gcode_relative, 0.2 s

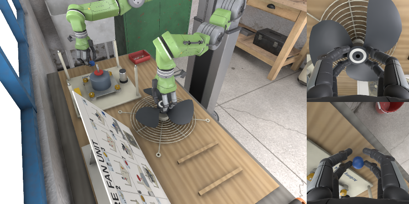R 630 -239 53, 0 0 -100, -80 -60 0, 24, tips 18 -20 147, 18 19 147, -18 22 147, -18 -22 147. L 520 299 88, 0 0 -100, 18 98 0, 34, tips 19 25 146, 18 -26 146, -18 -24 146, -18 25 146. Base. Camera 880 723 630, -43 -58 -69, -81 58 1

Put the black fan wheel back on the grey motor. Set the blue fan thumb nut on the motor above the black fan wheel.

T1 G91 G1 X0.6 Y0.6 Z8.0 A0.0 B0.0 C0.0 S24.2
T1 M100 (ring) 0.0 1.4 0.4
T2 G91 G1 X0.3 Y-0.2 Z8.5 A0.0 B0.0 C0.0 S19.9
